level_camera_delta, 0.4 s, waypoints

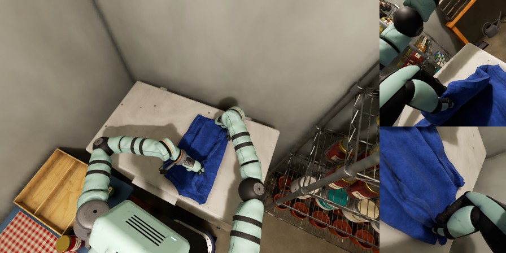R 102 889 471, 37 92 9, -78 26 56, 0, tips 13 31 105, 19 41 105, 4 38 105. L -33 856 233, 20 98 -7, -93 21 31, 0, tips 13 -29 105, 17 -42 105, 7 -42 107. Base. Camera 966, -7 88 48, 100 8 0

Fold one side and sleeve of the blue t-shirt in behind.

R489516504500498492500t502522491i497487494m500494496 L476536509498503496499t502478491i499512494m497510495 B500500500
